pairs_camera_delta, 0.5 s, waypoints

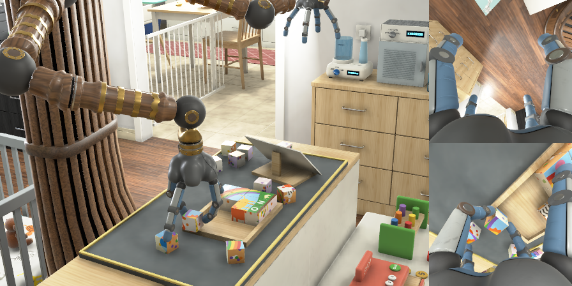R -50 185 1538, 4 92 39, 87 16 -46, 40, tips 0 -30 179, 135 0 167, 1 30 179, -132 0 168. L 403 -453 2464, 4 93 37, -39 36 -85, 195, tips 0 110 179, 110 0 179, 0 -110 179, -110 0 179. Base. Camera 801, -4 -93 -37

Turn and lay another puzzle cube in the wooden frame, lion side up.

R: position x=-1 y=-1 z=-4 rotation rx=+0.1 ry=-0.3 rz=-0.4 grip=+5 thumb thumb_x=+0 thumb_y=-2 thumb_z=+0 index index_x=+0 index_y=+0 index_z=+0 middle middle_x=+0 middle_y=+2 middle_z=+0 ring ring_x=+0 ring_y=+0 ring_z=+0 | L: position x=+0 y=+0 z=+0 | base forward=+0 left=+0 turn_left=+0.0
